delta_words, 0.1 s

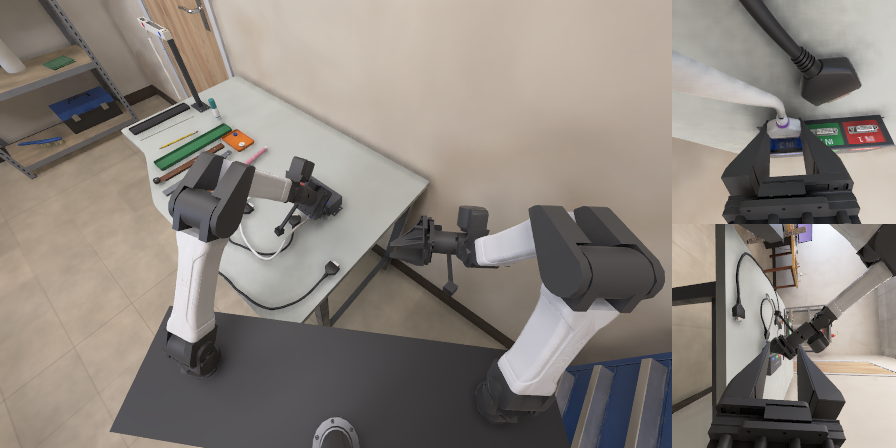R 146 579 311, -96 17 21, -11 -96 25, 37. L -70 715 526, 39 80 45, -75 0 66, 39. Camera 1494, 0 83 56, 100 0 0

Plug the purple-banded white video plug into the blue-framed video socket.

R right 0 tipaway 0 L away 1 tipaway 0 close 10
